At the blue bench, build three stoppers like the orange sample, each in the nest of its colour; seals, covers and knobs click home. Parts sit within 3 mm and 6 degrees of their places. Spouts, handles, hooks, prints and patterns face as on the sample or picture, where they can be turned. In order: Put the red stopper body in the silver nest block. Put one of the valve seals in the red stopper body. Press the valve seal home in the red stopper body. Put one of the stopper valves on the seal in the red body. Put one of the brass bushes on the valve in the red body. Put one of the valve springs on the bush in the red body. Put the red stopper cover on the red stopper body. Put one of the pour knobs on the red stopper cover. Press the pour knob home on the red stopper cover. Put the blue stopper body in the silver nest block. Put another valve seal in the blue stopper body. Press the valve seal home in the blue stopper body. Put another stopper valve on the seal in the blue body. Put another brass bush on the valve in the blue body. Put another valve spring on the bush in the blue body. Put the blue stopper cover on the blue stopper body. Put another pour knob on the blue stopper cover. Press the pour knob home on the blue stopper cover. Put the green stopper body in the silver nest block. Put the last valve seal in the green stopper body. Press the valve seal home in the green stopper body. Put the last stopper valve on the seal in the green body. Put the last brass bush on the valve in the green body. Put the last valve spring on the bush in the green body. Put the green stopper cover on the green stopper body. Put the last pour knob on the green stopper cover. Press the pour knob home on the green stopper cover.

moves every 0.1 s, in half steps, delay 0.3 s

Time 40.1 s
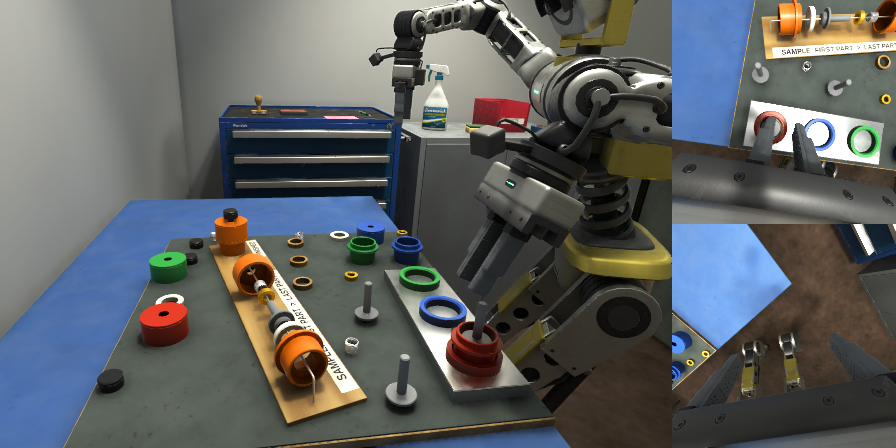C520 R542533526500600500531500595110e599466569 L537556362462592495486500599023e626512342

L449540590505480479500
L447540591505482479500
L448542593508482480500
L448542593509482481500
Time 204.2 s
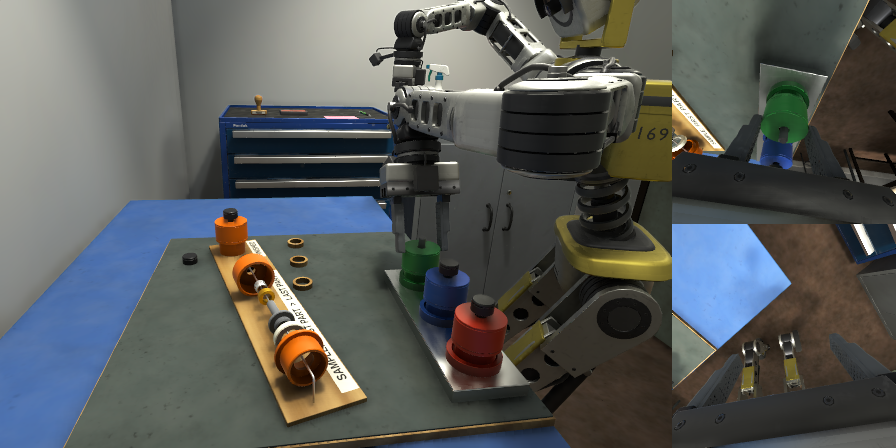C520 R542533526500600500531500595110e599467569 L534565401506593464599497511055e549511351

hold
L493506500501504504500
L494506502501506504500
hold
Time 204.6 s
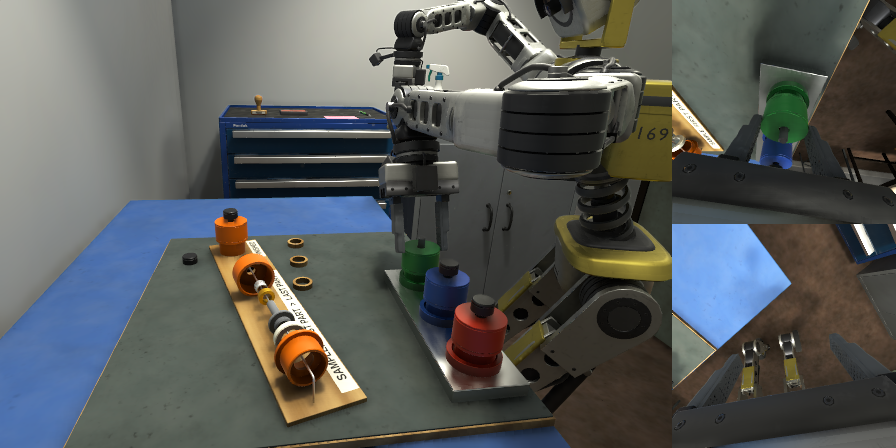C520 R542533526500600500531500595110e599467569 L534565401508593464599497513055e549511351

L494506502501498502500
hold
hold
L496504501502504506500
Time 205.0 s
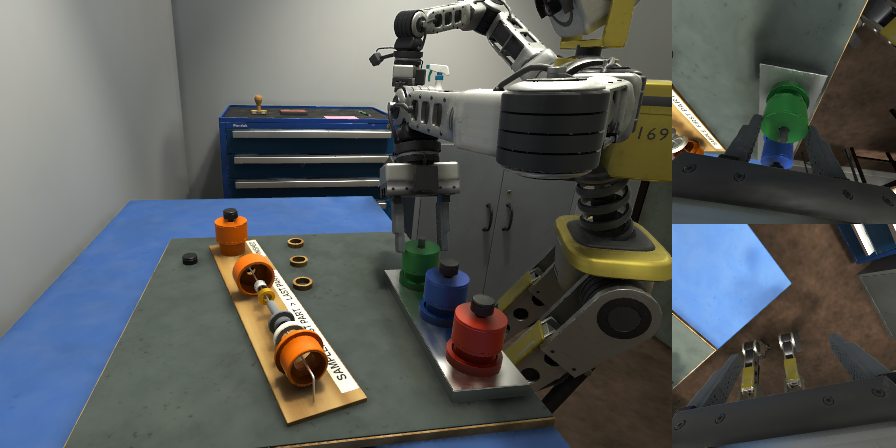C520 R542533526500600500531500595110e599467569 L534565401506593463599497511055e548511351

L496502501501506509500
L496498501503504508500
L494494502
L494492502501500504500
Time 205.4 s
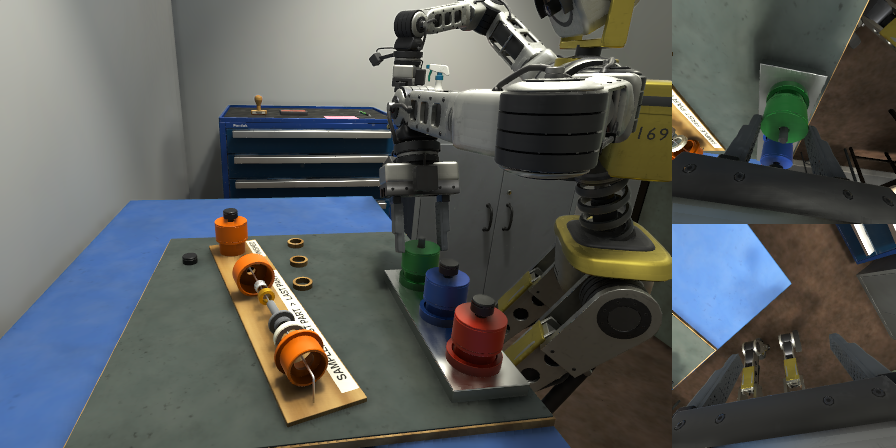C520 R542533526500600500531500595110e599467569 L534565401505593463600499510055e549511351

hold
hold
hold
L494480499
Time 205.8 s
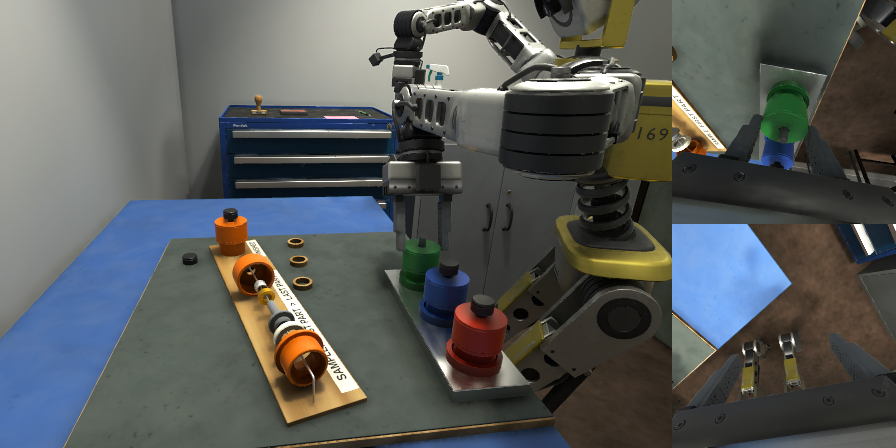C520 R542533526500600500531500595110e599467569 L534564401504593464600500509055e549511350

L494468499
L494486499
L500514500
L500526500
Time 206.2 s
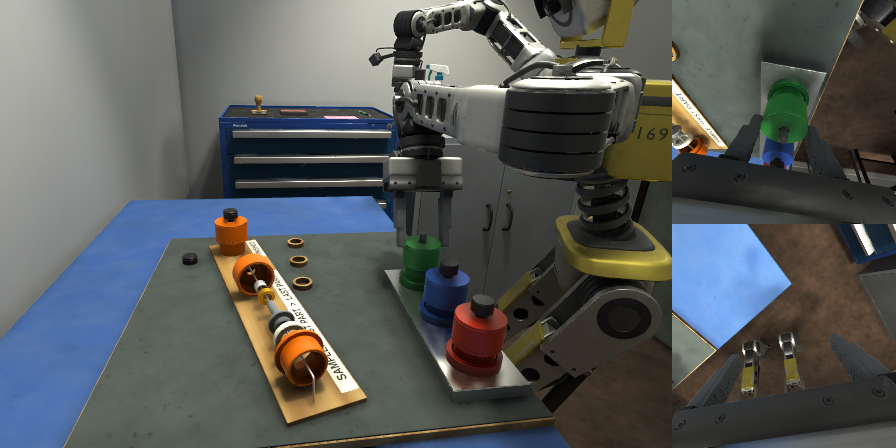C520 R542533526500600500531500595110e599467569 L534561401502593464600501509055e549510350

L500526500
L500532500
L497536500
L494538499
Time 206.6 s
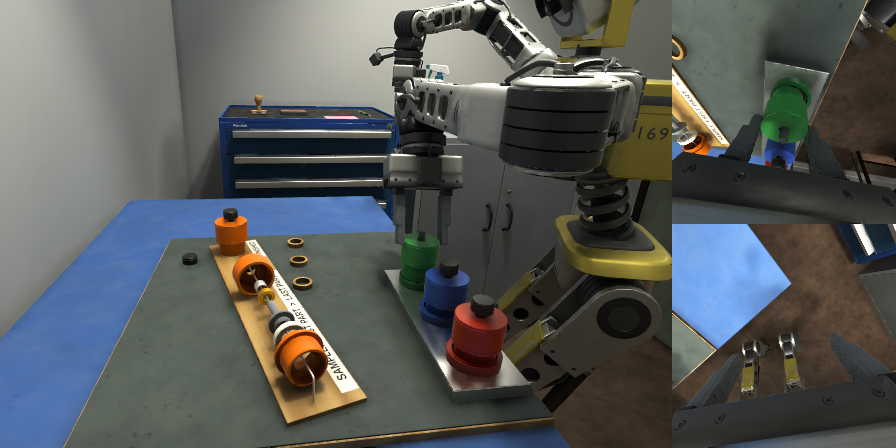C520 R542533526500600500531500595110e599466569 L534562401501593463600503509055e549511351

L496540498
hold
hold
hold
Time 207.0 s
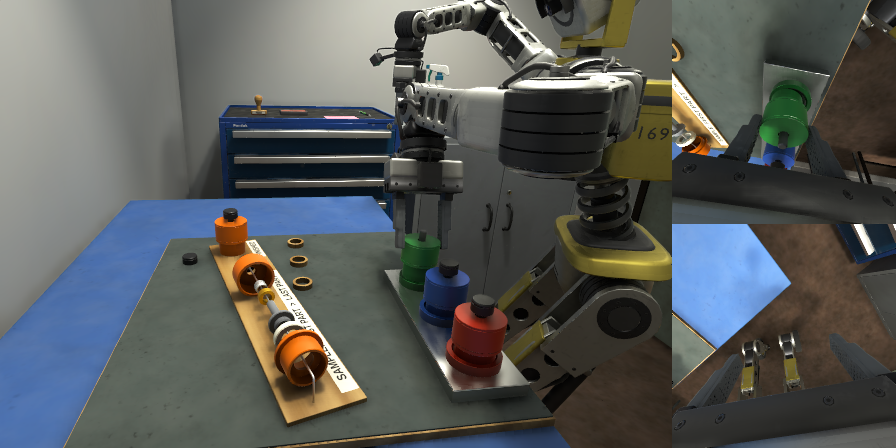C520 R543533526500600500531500595110e599467569 L534564401500593462600503509055e549511351

L496532498
L498524497
L500516497
L500512497504502495500
L500508497
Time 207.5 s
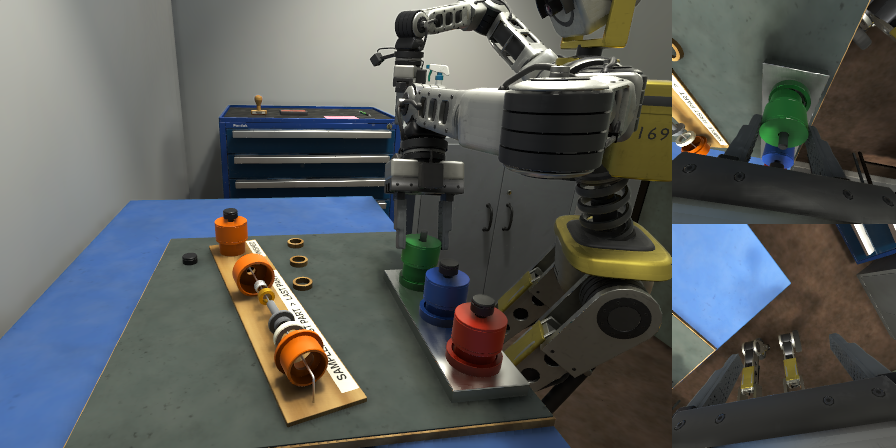C520 R543533526500600500531500595110e599467569 L534564401500593462600504509055e549512351

L502508499
L502506499
hold
L501506502
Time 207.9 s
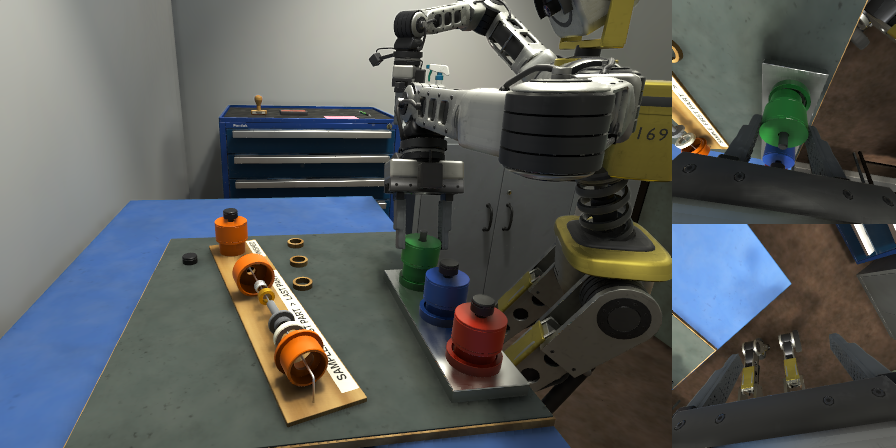C520 R542533526500600500531500595110e599467569 L534564401501593463600502508055e549512350

L502506503
L505506504
L506506501
hold
L497502500
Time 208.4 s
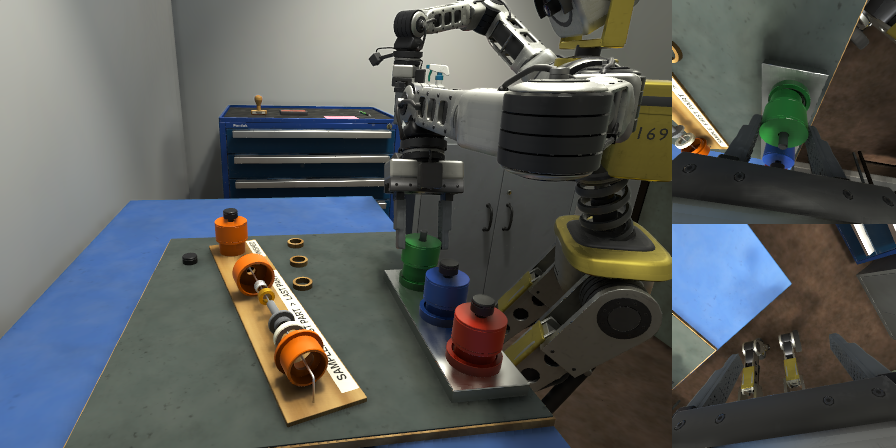C520 R542533526500600500531500595110e599467569 L534564401501593463600502508055e549512351

L497504500502500499500
L498506501503500498500
L498506501503500498500
L500506503503500498500
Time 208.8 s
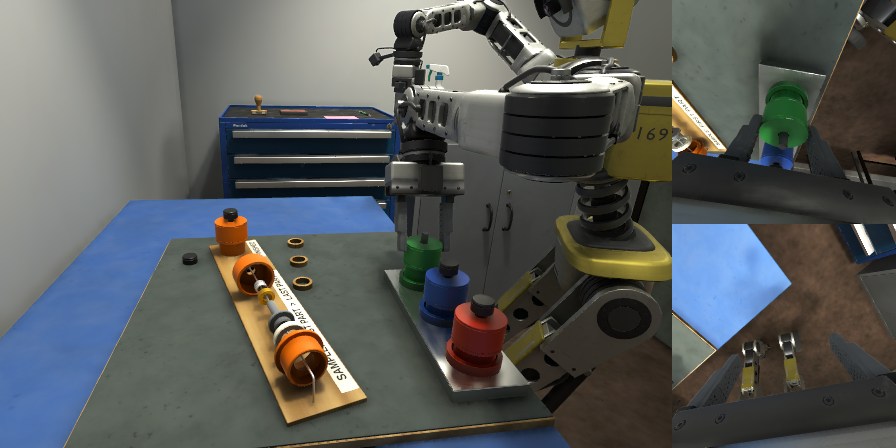C520 R542533526500600500531500595110e599467569 L535565401502593464600500508055e549512350

L501506502505500497500
L502506503505500497500
L502506503505500497500
L502506503504500495500
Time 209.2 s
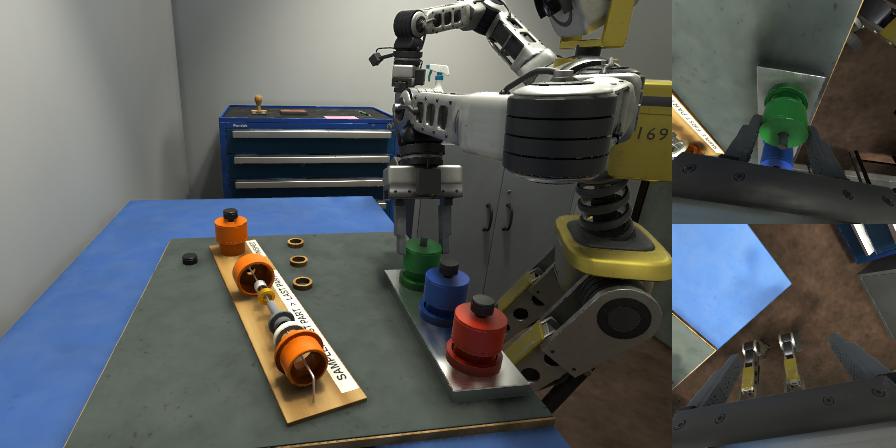C520 R542533526500600500531500595110e599467569 L535567401505594466600498508055e550512350

L502508503505500494500
L504510502
L504510502505502497500
L504508502
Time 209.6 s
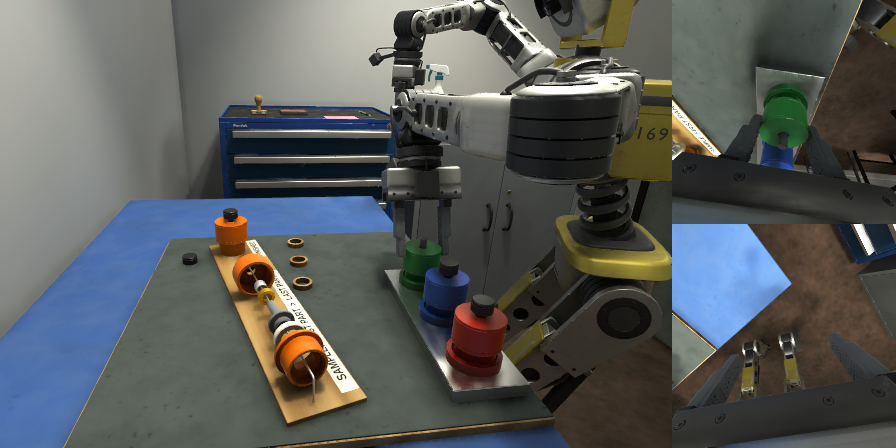C520 R542533526500600500531500595110e599467569 L535567401507594467600496508055e550512349

L504506502502502496500
L503506500
L504506499500500497500
L500500500500500500500
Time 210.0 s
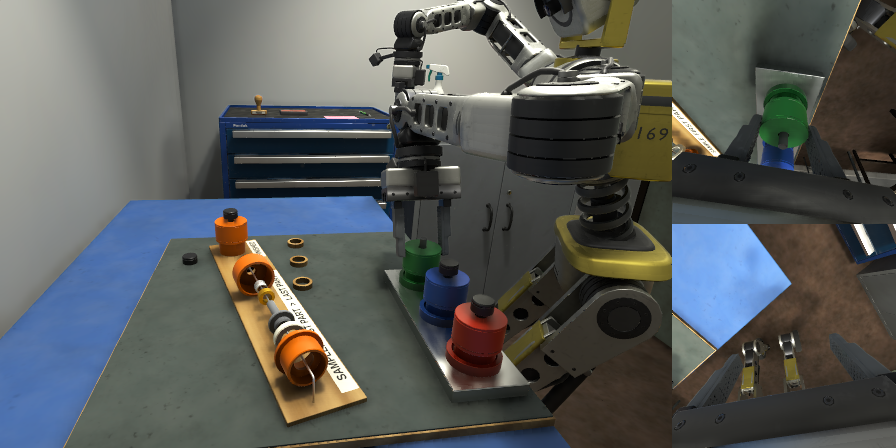C520 R542533526500600500531500595110e599467569 L535567401507594467600495507055e550512349

hold
hold
hold
hold
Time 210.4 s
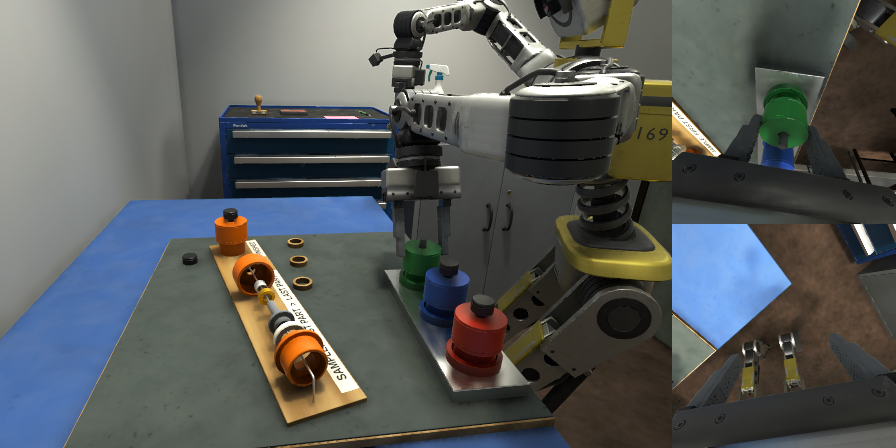C520 R542533526500600500531500595110e599467569 L534567401507594467600495507055e550512350

L500498500496498505500
L500496500491496509500
L500494500493498507500
L500492497
L499492498498500501500
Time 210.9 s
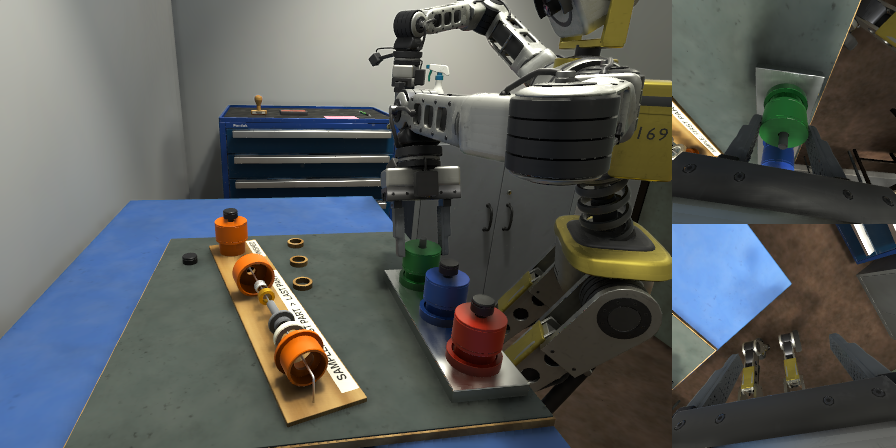C520 R542533526500600500531500595110e599467569 L534567401505594465600498508055e549512350

hold
hold
L499500498
L499496498
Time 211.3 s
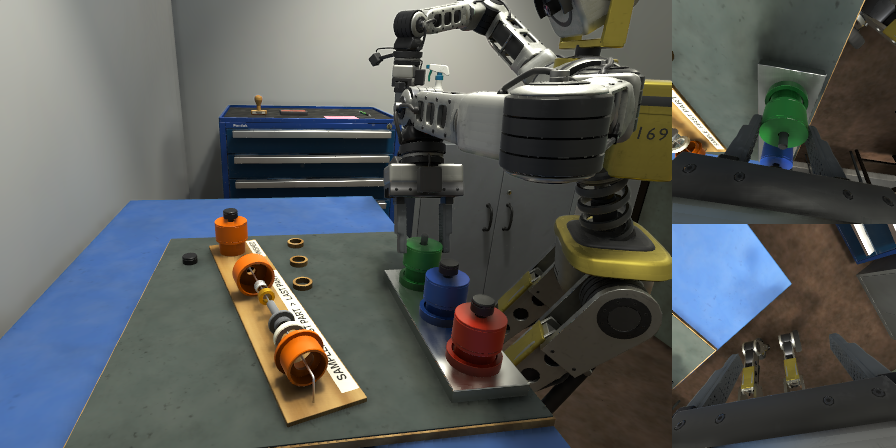C520 R542533526500600500531500595110e599467569 L535565401503593463600500508055e549512351

L497476500
L497458500
L498480501
L498512501
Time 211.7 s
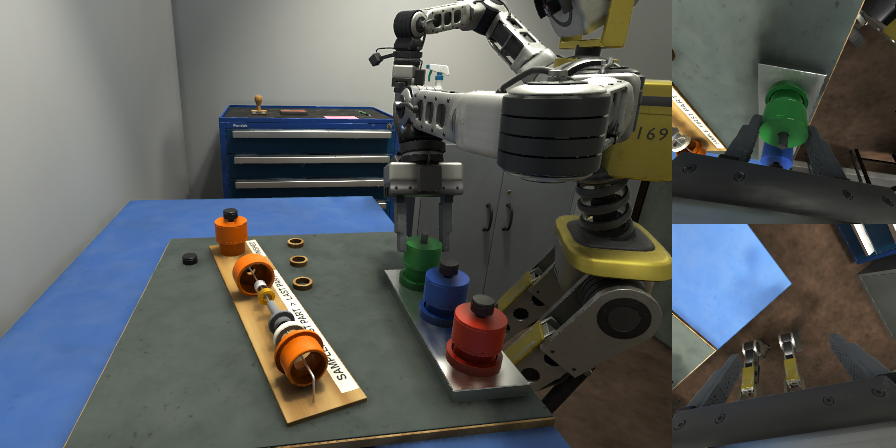C520 R542533526500600500531500595110e599467569 L534563401503593463600500508055e549512351

L500526500
L500524500
L501520502
L500516500
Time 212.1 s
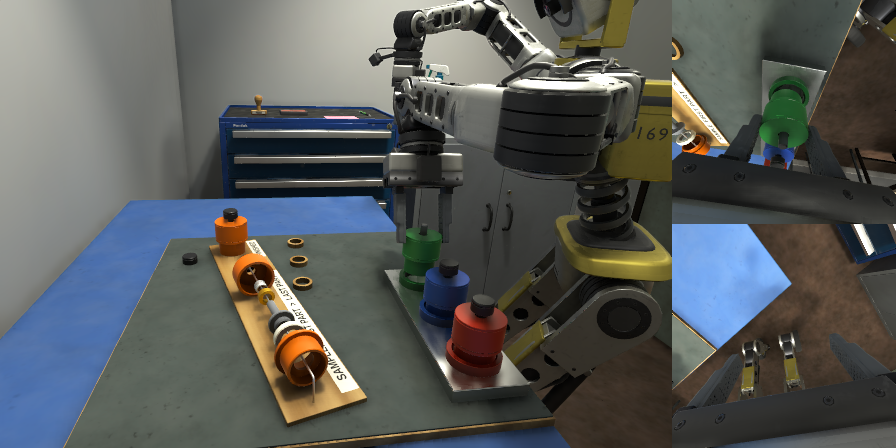C520 R542533526500600500531500595110e599467569 L534562401503593462600500508055e548511351

L496516498
L497512500
hold
L497506500500500503500
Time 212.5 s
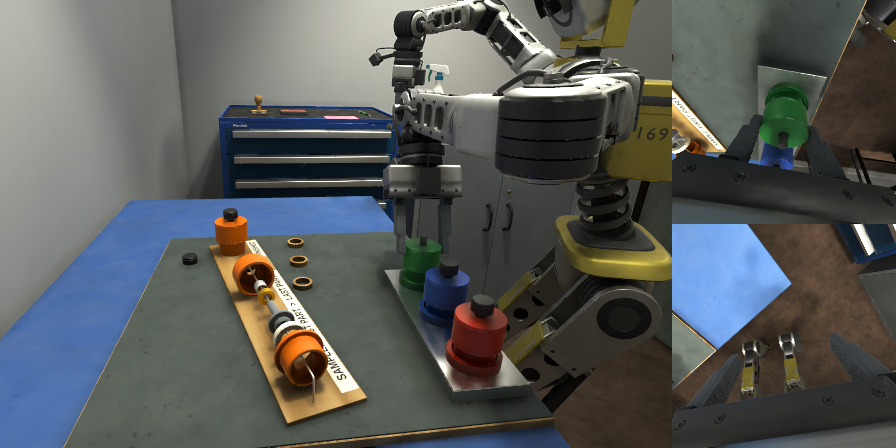C520 R542533526500600500531500595110e599467569 L535567401504593463600499508055e548513351

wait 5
L497504500
L498504501
L499504498
L498504497
hold
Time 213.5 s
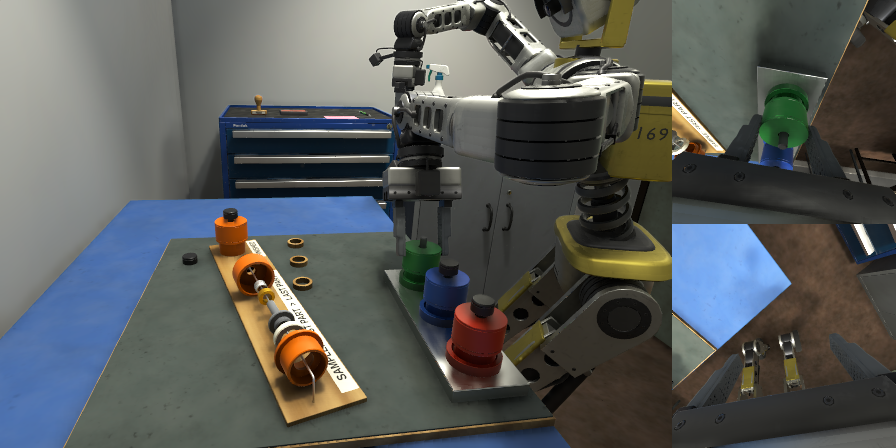C520 R542533526500600500531500595110e599467569 L535567401504593462600499508055e548513351

L496504498
L494504499
hold
L494504499
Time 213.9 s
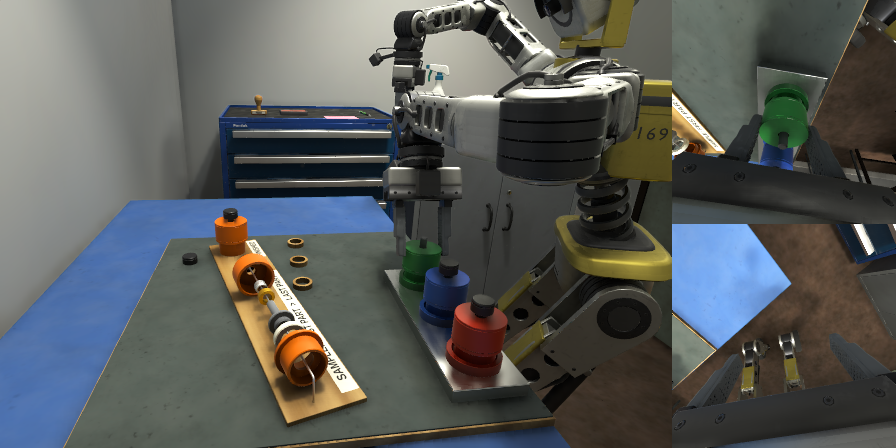C520 R542533526500600500531500595110e599467569 L535567401504593463600499508055e549513351

L494506502
L495504503
L497504502
hold
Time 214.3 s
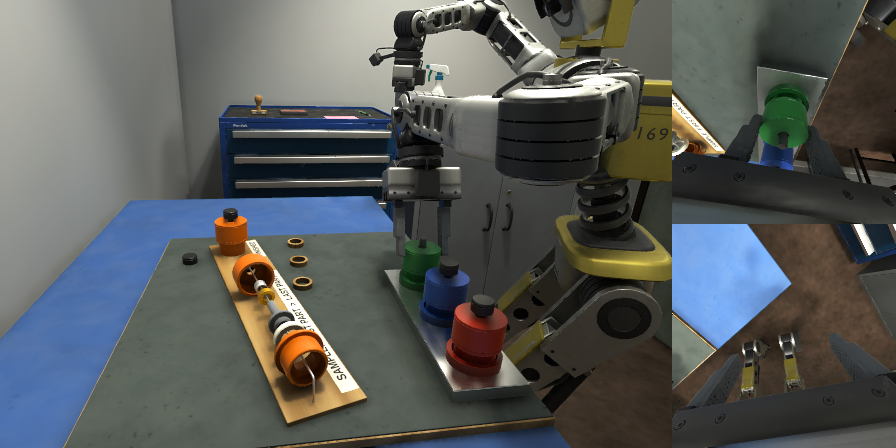C520 R542533526500600500531500595110e599467569 L534567401504593462600499508055e548513351

L500504503
hold
L501504502
L502504499
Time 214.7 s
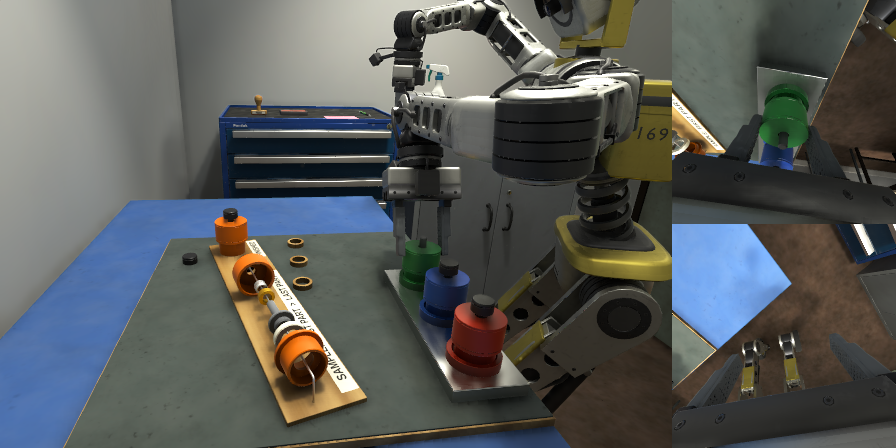C520 R542533526500600500531500595110e599467569 L535567401504592462600499508055e548513351

hold
L500504497
L502506496
L501504494
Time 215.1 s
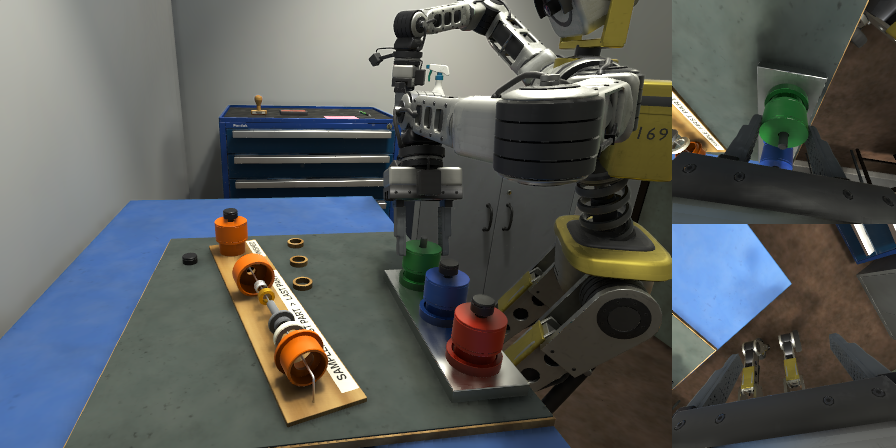C520 R542533526500600500531500595110e599467569 L535567401503593462600500508055e548513351

L498504494
hold
L498506494
L495506493
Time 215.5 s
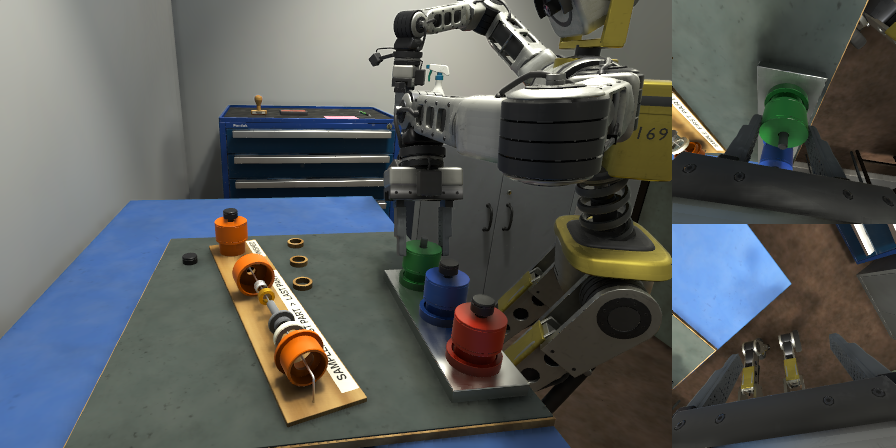C520 R542533526500600500531500595110e599467569 L535567401503593463600500508055e549513350

L494504495
L492504496
L492504496
L490504497
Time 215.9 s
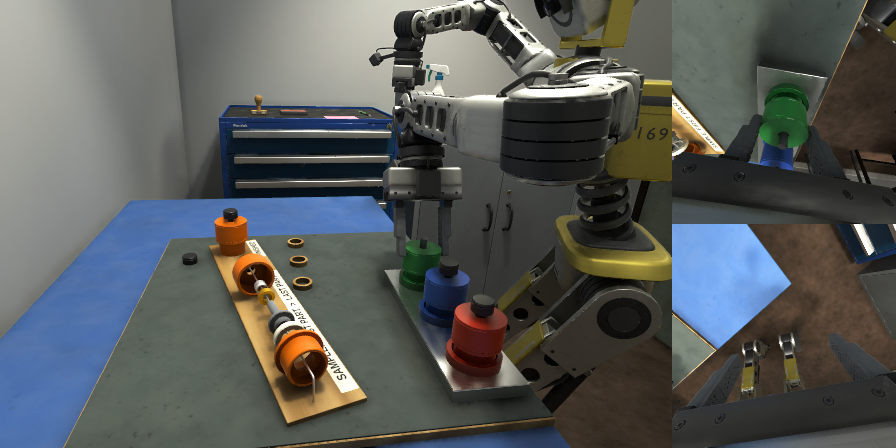C520 R542533526500600500531500595110e599467569 L535567401504593464600499508055e549513350

L490506500
hold
L490504502
hold
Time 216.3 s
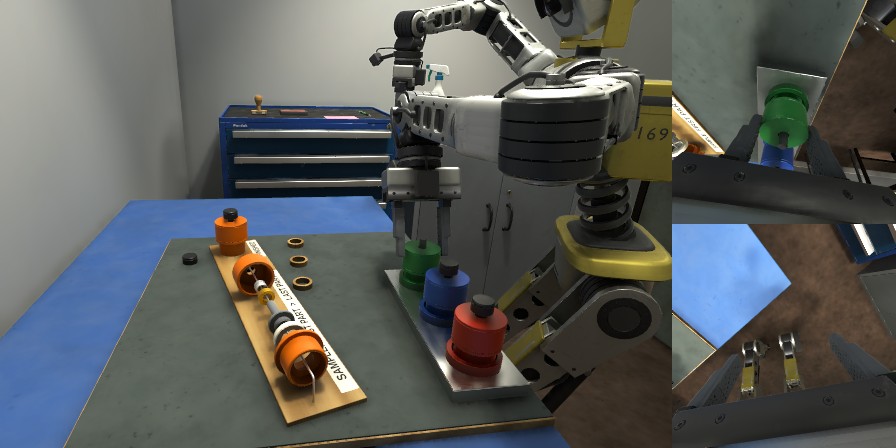C520 R542533526500600500531500595110e599467569 L534567401505593463600498508055e549513351

L491504504
L493504505
L496504505
L500504503
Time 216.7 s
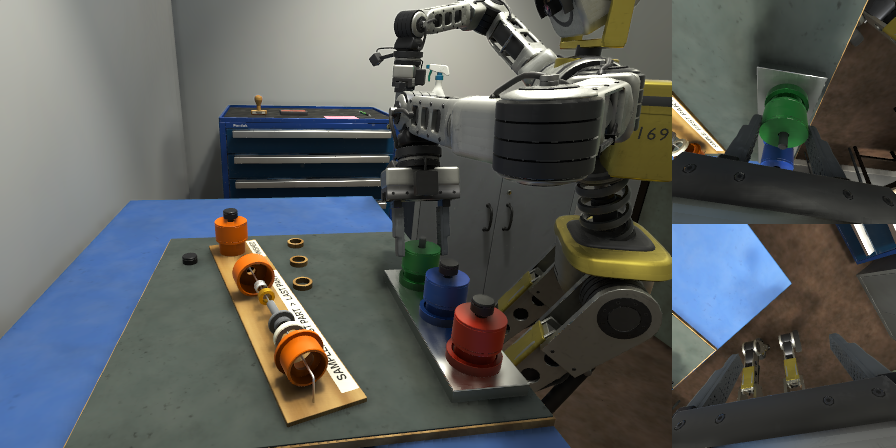C520 R542533526500600500531500595110e599467569 L534567401505592462600498508055e548513352

L501504502
L502504499
L502504499
L502504499
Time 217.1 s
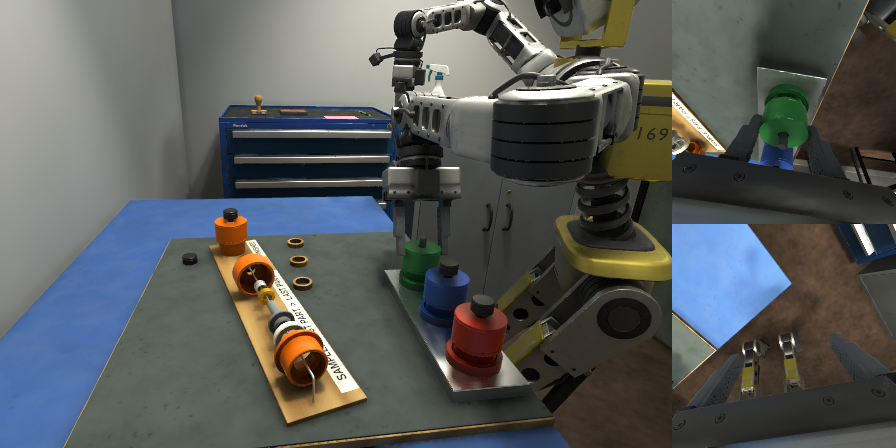C520 R542533526500600500531500595110e599467569 L535567401503592462600500508055e548513352

hold
L503506500
hold
L504504499
L507506500
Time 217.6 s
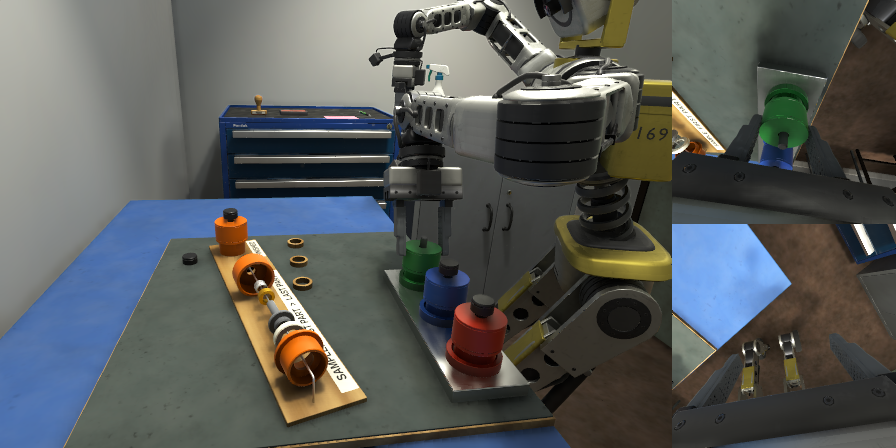C520 R542533526500600500531500595110e599467569 L535567401503593462600500508055e548513351

hold
L509504499
hold
L508506497
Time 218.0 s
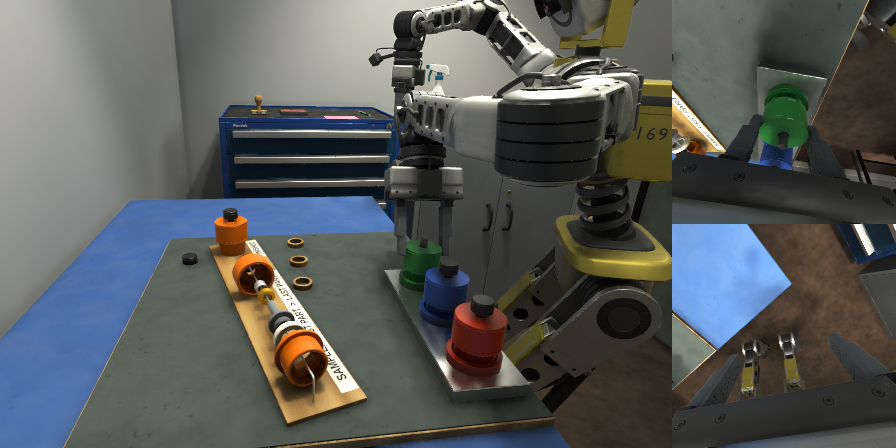C520 R542533526500600500531500595110e599467569 L535567401502593462600502508055e548513351

L508506494
hold
L509506491
hold
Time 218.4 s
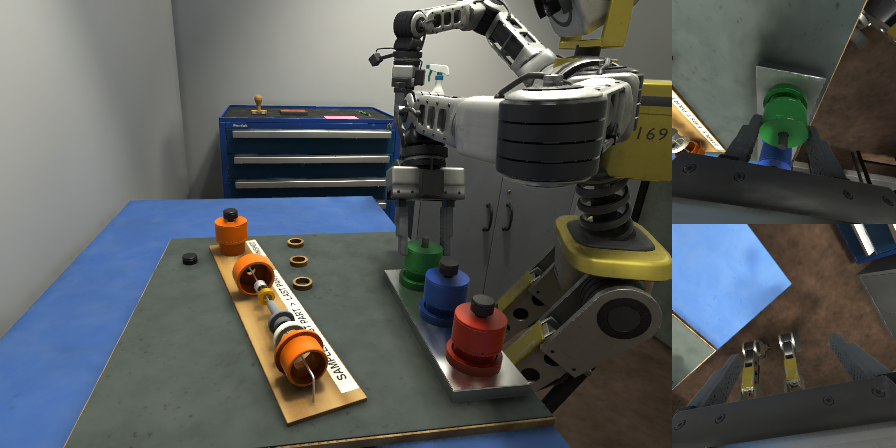C520 R542533526500600500531500595110e599467569 L535567401502593463600502508055e549513351

L509506489
L508506487
hold
L503506490496500498500
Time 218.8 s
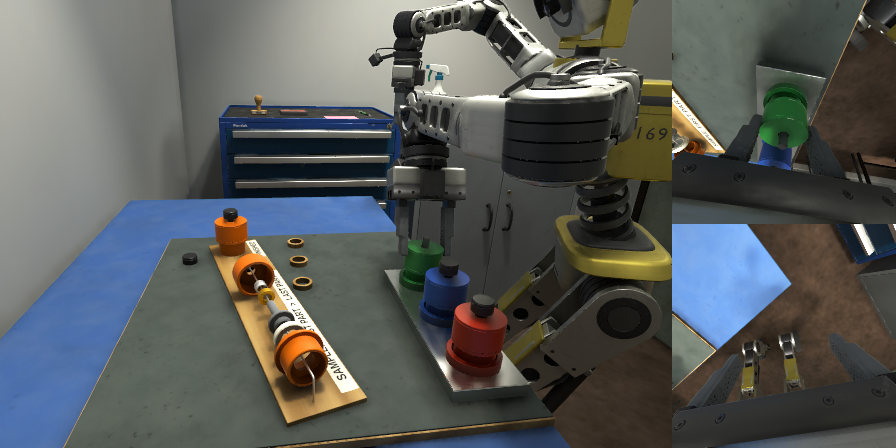C520 R542533526500600500531500595110e599467569 L535567401501593464600502508055e550513350

L503502493
L500500497
L499498498
L498500501497500500500
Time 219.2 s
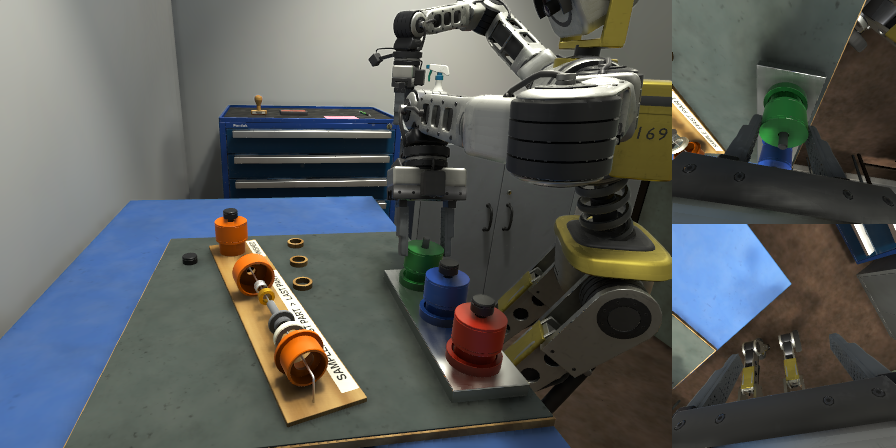C520 R542533526500600500531500595110e599467569 L535567400501594465600502508055e551513349

L498502501
L500506500500502500500
L500506500
L500508500
